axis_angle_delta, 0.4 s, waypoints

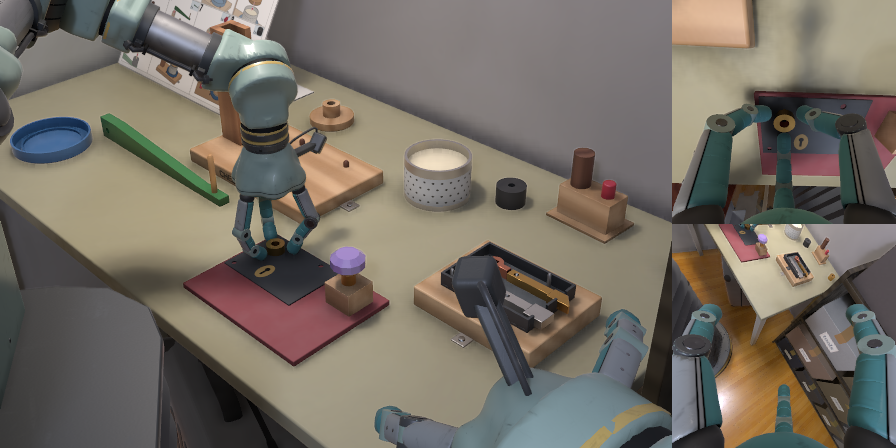R 429 -105 1062, 19 74 -65, 95 -30 -6, 142, tips 0 -82 147, 71 41 147, -71 41 147. L 309 568 762, 0 0 -100, 93 -37 0, 34, tips 0 25 146, 21 -13 146, -21 -12 146. Base. Camera 285 -449 1448, 9 83 -55, 99 -13 -4

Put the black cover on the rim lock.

right position: 0.0 0.0 0.0; rotation: 0.03 -1.00 -0.08 0.1
left position: 0.0 0.0 -0.1; rotation: 0.86 -0.34 -0.37 0.1; gripper: 2.6; thumb: 0.0 -0.4 0.0; index: -0.3 0.2 0.0; middle: 0.3 0.2 0.0
base: 0.0 0.0 0.0
